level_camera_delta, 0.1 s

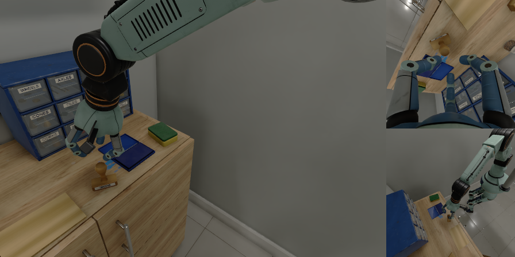R -203 346 377, -29 95 13, -86 -32 40, 41, tips 0 -29 146, 25 14 147, -24 14 146. Camera 1271, 4 58 81, 100 -8 0

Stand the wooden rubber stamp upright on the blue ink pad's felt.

R511498491500500500501i500500500m499501500
